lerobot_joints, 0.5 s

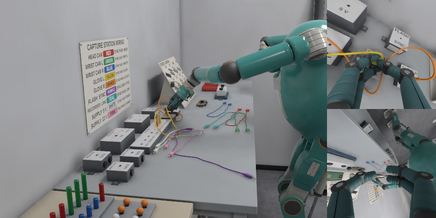R joints -29 84 32 64 -45 105 -3, 220 -595 984, 15 73 -67, -88 40 24, 19, tips 0 -18 129, 12 17 131, -12 17 131. L joints 77 28 -70 74 -148 66 7, 663 49 864, 68 1 -74, 31 -91 28, 0, tips 0 -2 140, 12 -12 147, -12 1 142. Torso joints 477. Base. Camera 228 1692 1275, 26 -94 -24, -96 -26 -3
{"right_j1.pos": -29.0, "right_j2.pos": 84.3, "right_j3.pos": 31.7, "right_j4.pos": 63.9, "right_j5.pos": -44.5, "right_j6.pos": 105.2, "right_j7.pos": -3.0, "right_grip.pos": 15, "right_thumb_x.pos": 0.0, "right_thumb_y.pos": -18.5, "right_thumb_z.pos": 129.3, "right_index_x.pos": 11.5, "right_index_y.pos": 17.1, "right_index_z.pos": 130.6, "right_middle_x.pos": -11.5, "right_middle_y.pos": 17.3, "right_middle_z.pos": 131.2, "left_j1.pos": 76.7, "left_j2.pos": 28.0, "left_j3.pos": -69.6, "left_j4.pos": 74.1, "left_j5.pos": -148.1, "left_j6.pos": 65.6, "left_j7.pos": 6.7, "left_grip.pos": 0, "left_thumb_x.pos": 0.0, "left_thumb_y.pos": -1.9, "left_thumb_z.pos": 140.0, "left_index_x.pos": 11.5, "left_index_y.pos": -11.6, "left_index_z.pos": 146.8, "left_middle_x.pos": -11.5, "left_middle_y.pos": 1.1, "left_middle_z.pos": 142.0, "t1.pos": 476.5, "forward.pos": 0.0, "left.pos": 0.0, "turn_left.pos": 0.0}

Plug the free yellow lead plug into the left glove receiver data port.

{"right_j1.pos": -28.2, "right_j2.pos": 84.6, "right_j3.pos": 31.1, "right_j4.pos": 63.4, "right_j5.pos": -44.4, "right_j6.pos": 105.3, "right_j7.pos": -3.0, "right_grip.pos": 15, "right_thumb_x.pos": 0.0, "right_thumb_y.pos": -18.4, "right_thumb_z.pos": 129.3, "right_index_x.pos": 11.5, "right_index_y.pos": 17.4, "right_index_z.pos": 130.9, "right_middle_x.pos": -11.5, "right_middle_y.pos": 17.1, "right_middle_z.pos": 131.1, "left_j1.pos": 76.1, "left_j2.pos": 26.4, "left_j3.pos": -70.1, "left_j4.pos": 71.1, "left_j5.pos": -148.4, "left_j6.pos": 63.2, "left_j7.pos": 6.4, "left_grip.pos": 0, "left_thumb_x.pos": 0.0, "left_thumb_y.pos": -23.1, "left_thumb_z.pos": 124.1, "left_index_x.pos": 11.5, "left_index_y.pos": 16.8, "left_index_z.pos": 131.3, "left_middle_x.pos": -11.5, "left_middle_y.pos": 17.3, "left_middle_z.pos": 131.7, "t1.pos": 475.4, "forward.pos": 0.0, "left.pos": 0.1, "turn_left.pos": 0.0}
